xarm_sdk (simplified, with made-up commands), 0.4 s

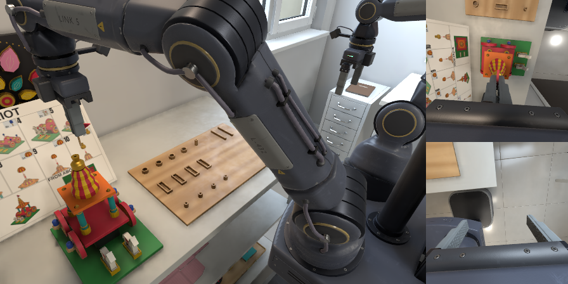R 251 -319 263, 0 0 -100, 0 -100 0, 110. L 496 438 304, 1 0 -100, -100 -1 -1, 3. Base. Camera -23 580 600, 57 -59 -57, -71 -71 3
right.set_servo_cartesian([251.2, -318.9, 262.7, -180.0, -0.2, 0.0])
right.set_gripper_position(850)
left.set_servo_cartesian([495.7, 437.6, 304.5, -179.6, -0.2, -89.6])
left.set_gripper_position(22)
base.move(0.0, 0.0, 0.0)

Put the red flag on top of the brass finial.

left.set_servo_cartesian([490.8, 456.3, 294.7, -179.7, 0.0, -89.6])
left.set_gripper_position(3)
base.move(-0.1, 0.0, 0.0)
